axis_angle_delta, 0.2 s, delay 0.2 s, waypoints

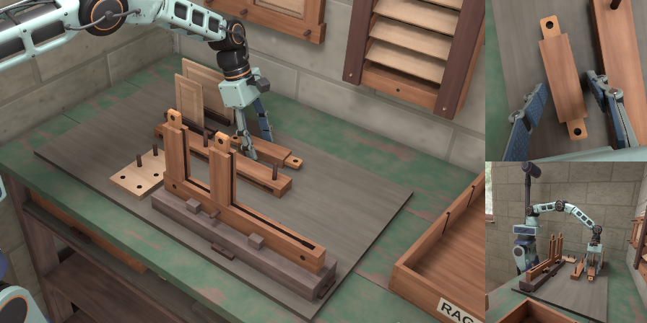R 590 -421 44, -8 -34 -94, -98 22 0, 67. Base. Camera -476 -742 878, 74 25 -62, 33 -94 2

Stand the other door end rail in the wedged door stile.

position: 0.0 0.0 0.1; rotation: 0.64 -0.36 0.68 0.7; gripper: 1.9
base: 0.0 0.1 0.0
